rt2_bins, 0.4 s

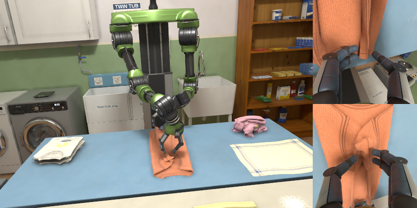R 668 -2 911, 0 -25 -97, 11 -96 25, 33, tips 0 -26 146, 12 24 146, -12 25 147. L 339 -31 898, 1 -44 -90, 0 -90 44, 32, tips 0 25 146, 12 -24 147, -12 -24 147. Base. Camera 1620 -101 1458, -95 5 -31, 7 100 -6

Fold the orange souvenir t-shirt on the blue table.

0 123 115 152 146 124 106 187 128 128 128 128 128 128 128 128 128 145 164 154 156 121 145 190 128 128 128 128 128 128 128 128 128 128 128 128
